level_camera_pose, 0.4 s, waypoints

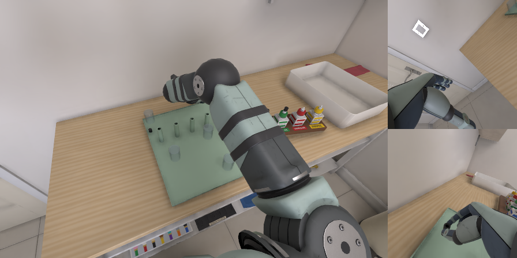R 10 527 639, -22 85 47, 91 0 41, 3, tips 13 28 104, 13 50 105, 5 37 59, -8 34 52. L -492 395 82, 0 100 0, 54 0 -84, 81, tips 13 10 103, 18 -89 104, 3 -89 105, -11 -90 102. Base. Head -33 48. Camera 598, 0 75 66, 100 0 0
R503632410478585547591500541003t500500500i500500500m500500500r500500500 L377599270500600500554500416081t500500500i500500500m500500500r500500500 B500500500 E500500

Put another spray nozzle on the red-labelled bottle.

R504622387495600506582501557000t501512496i501489496m500500496r500500497
